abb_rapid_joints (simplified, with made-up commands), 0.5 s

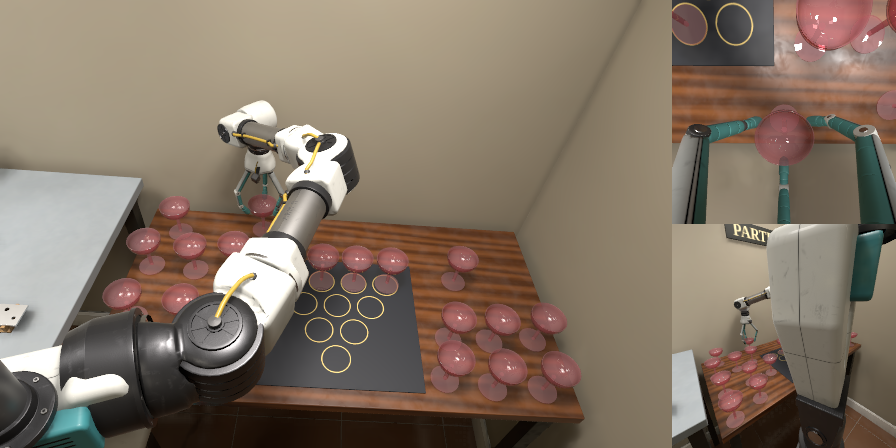R joints 96 42 -113 71 100 -72 -14, 687 -380 857, 0 0 -100, 76 65 0, 75, tips 0 -44 199, 39 22 199, -38 22 199. Torso joints 356. Base. Camera -257 -219 1733, 66 -28 -70, -32 -94 7
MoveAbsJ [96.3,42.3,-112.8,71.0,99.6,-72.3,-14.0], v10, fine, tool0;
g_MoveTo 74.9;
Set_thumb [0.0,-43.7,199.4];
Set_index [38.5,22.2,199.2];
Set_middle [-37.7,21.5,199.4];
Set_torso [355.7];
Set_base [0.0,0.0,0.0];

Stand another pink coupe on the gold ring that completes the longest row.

MoveAbsJ [101.4,48.6,-112.6,81.6,98.4,-75.6,-9.8], v100, fine, tool0;
g_MoveTo 57.6;
Set_thumb [0.0,-38.4,198.5];
Set_index [32.4,18.2,199.2];
Set_middle [-32.3,18.4,199.3];
